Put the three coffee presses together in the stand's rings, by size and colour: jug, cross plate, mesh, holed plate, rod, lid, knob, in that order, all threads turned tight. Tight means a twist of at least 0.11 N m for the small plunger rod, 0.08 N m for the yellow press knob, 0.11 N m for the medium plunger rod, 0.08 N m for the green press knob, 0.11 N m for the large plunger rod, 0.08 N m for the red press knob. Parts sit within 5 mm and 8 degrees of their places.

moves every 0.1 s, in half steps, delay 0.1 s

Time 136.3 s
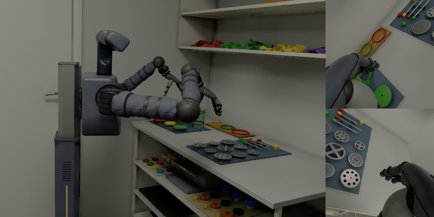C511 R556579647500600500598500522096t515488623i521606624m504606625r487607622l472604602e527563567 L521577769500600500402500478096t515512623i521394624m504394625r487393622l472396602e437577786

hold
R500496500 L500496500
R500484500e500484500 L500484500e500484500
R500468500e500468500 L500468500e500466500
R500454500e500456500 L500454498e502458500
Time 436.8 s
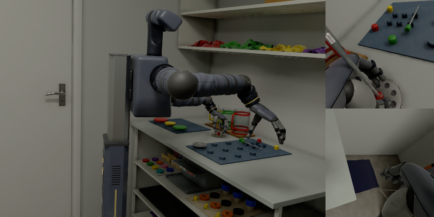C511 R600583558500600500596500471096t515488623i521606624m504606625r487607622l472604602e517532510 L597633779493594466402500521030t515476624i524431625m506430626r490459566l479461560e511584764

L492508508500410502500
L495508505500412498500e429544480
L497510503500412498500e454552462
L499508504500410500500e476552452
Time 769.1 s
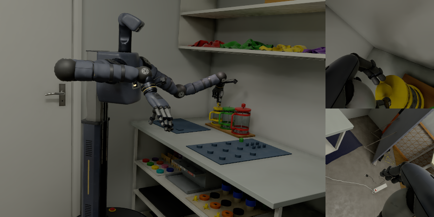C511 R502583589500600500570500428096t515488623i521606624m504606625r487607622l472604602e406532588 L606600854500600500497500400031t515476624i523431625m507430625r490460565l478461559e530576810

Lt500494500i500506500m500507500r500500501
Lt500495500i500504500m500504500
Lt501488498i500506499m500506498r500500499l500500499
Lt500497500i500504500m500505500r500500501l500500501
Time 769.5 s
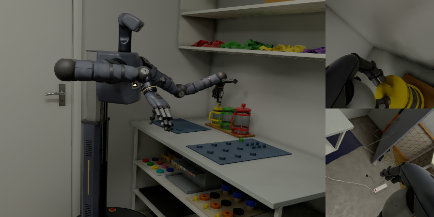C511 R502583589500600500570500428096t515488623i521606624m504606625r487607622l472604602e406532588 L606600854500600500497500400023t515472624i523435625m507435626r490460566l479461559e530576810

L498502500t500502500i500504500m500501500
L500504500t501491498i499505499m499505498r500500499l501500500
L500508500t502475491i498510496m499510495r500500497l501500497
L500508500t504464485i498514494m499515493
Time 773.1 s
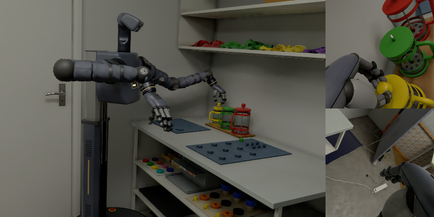C511 R501583589500600500570500428096t515488623i521606624m504606625r487607622l472604602e406532588 L606600854502600500409502541015t521467623i524437625m505438624r490457556l478459551e518569829

hold
hold
hold
L500528500t500483495i498509498m500508497
L500524500t500501500i500501500m500501500
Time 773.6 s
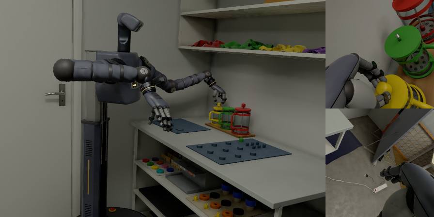C511 R501583589500600500570500428096t515488623i521606624m504606625r487607622l472604602e406532588 L606600854502600500405502531015t519467623i524437625m505437624r490457556l478459551e516572830

L502520500t500502500i500499500m500499500
L502516500t500502500i500497500m500497500
L500508500t500502500i500496500m500496500
L498494500t499508500i500492500m500492500r500501502l500501501
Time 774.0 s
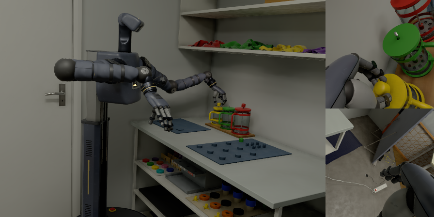C511 R502583589500600500570500428096t515488623i521606624m504606625r487607622l472604602e406532588 L606602854500600500405500532021t519471623i524434625m505435625r490457556l478459551e516572830

L498490500t497512500i500492500m501490500r500502504l500502505
L500492500t497509501m501492501r500501503
L500488500i500497500r500501506
L501480496
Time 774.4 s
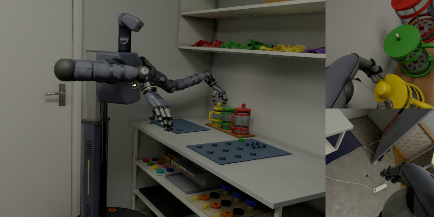C511 R502583589500600500570500428096t515488623i521606624m504606625r487607622l472604602e406532588 L606601854500600500405500532041t516481624i524426625m506425625r490459560l478461555e516572830

L506462474500498500500t499500500r500501505l501500502
L509452444500496500500r500500502
L514464412500494500500r500500502
L520484393500492500500r500500501l500500502
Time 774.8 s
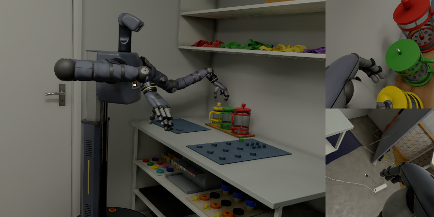C511 R502583589500600500570500428096t515488623i521606624m504606625r487607622l472604602e406532588 L607592846500600500404500530042t515481624i524425625m506424625r490459565l479461557e517572829

L522494386500492500500
L522494386498490500500l500500502
L522492384498490500500
L520490384500492500500
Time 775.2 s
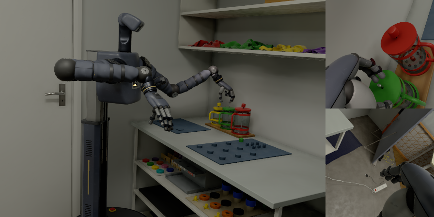C511 R502583589500600500570500428096t515488623i521606624m504606625r487607622l472604602e406532588 L613591821500600500403500523042t515481624i524425625m506424625r490460566l479461559e519578822

L520490384500492500500e532518443
L522492384500490500500
L522496384500490500500
L521504388500492500500
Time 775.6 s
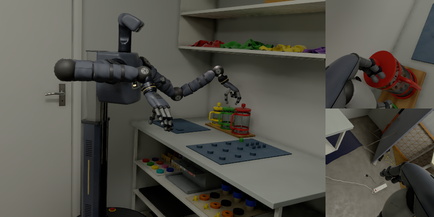C511 R502583589500600500570500428096t515488623i521606624m504606625r487607622l472604602e406532588 L618589796500600500401500516042t515481624i524425625m506424625r490460566l479461560e526582811

L518528395498492500500
L518554403498492500500
L515576416500494498500
L513590427500494498500
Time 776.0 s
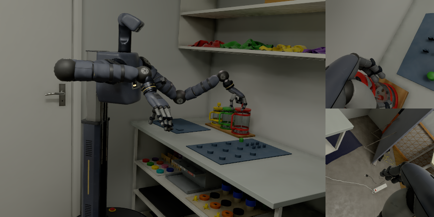C511 R502583589500600500570500428096t515488623i521606624m504606625r487607622l472604602e406532588 L622597773500600500400500510042t515481624i524425625m506424625r490460566l479461560e531585798

L512596431500494500500
L511594434500496500500
L510584440500496500500
L510570448500496498500
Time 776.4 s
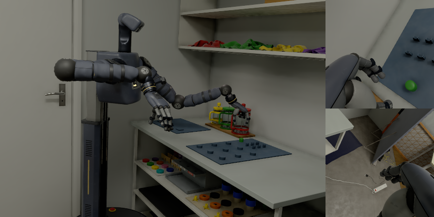C511 R502583589500600500570500428096t515488623i521606624m504606625r487607622l472604602e406532588 L625617758499600500400499506042t515481624i524425625m506424625r490460566l479461560e529591787

L507552461500496498500
L504538474
L501518487
L499504496
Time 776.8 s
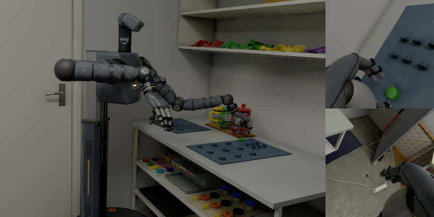C511 R502583589500600500570500428096t515488623i521606624m504606625r487607622l472604602e406532588 L627627750500600500400500504042t515481624i524425625m506424625r490460566l479461560e529593780

hold
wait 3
L500500502
L499498504
hold
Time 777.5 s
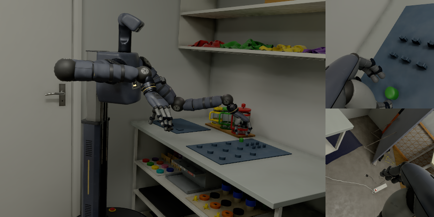C511 R502583589500600500570500428096t515488623i521606624m504606625r487607622l472604602e406532588 L627628750500600500400500504042t515481624i524425625m506424625r490460566l479461560e528593780

hold
hold
L501514498
L501528498
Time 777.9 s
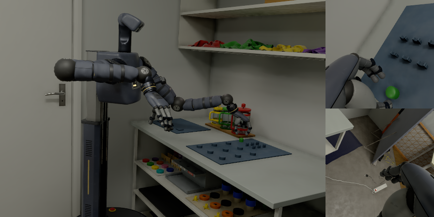C511 R502583589500600500570500428096t515488623i521606624m504606625r487607622l472604602e406532588 L627627751500600500400500504042t515481624i524425625m506424625r490460566l479461560e528594780

L500532498500498500500
L500530500
L500526500500500500500
L500520500
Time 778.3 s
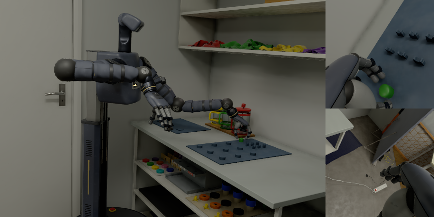C511 R502583589500600500570500428096t515488623i521606624m504606625r487607622l472604602e406532588 L627634750500600500400500503042t515481624i524425625m506424625r490460566l479461560e528595779

L500512500
hold
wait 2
Lt500492500i499508500m500509500
Lt500488500i499512500m500512500
